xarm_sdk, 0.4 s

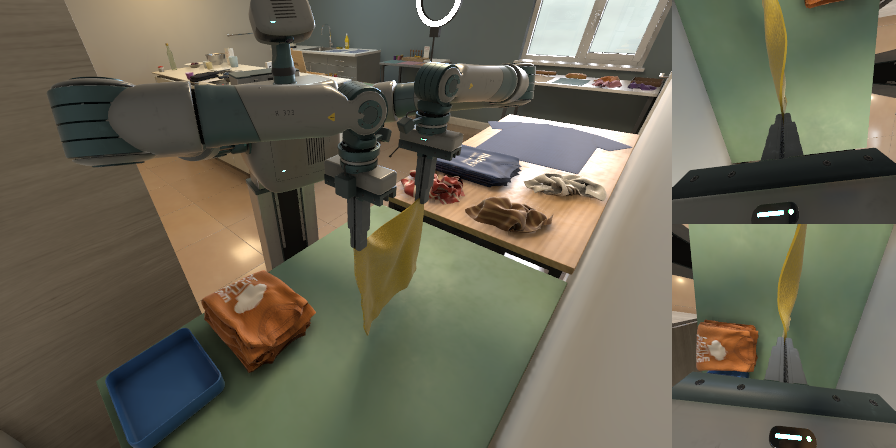R 532 -72 315, 0 0 -100, 96 26 0, 3. L 469 157 314, 1 0 -100, -96 -26 -1, 3. Base. Camera 936 -346 699, -72 40 -57, 51 86 -4
right.set_servo_cartesian([532.2, -71.5, 314.7, 179.7, 0.0, 105.3])
right.set_gripper_position(19)
left.set_servo_cartesian([469.4, 157.3, 313.7, -179.6, -0.2, -74.6])
left.set_gripper_position(19)
base.move(0.0, 0.0, 0.0)

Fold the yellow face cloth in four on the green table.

right.set_servo_cartesian([523.3, -77.2, 304.3, 179.8, 0.0, 105.3])
right.set_gripper_position(0)
left.set_servo_cartesian([458.0, 162.2, 303.6, -180.3, 0.2, -74.7])
left.set_gripper_position(0)
base.move(0.0, -0.1, 0.0)
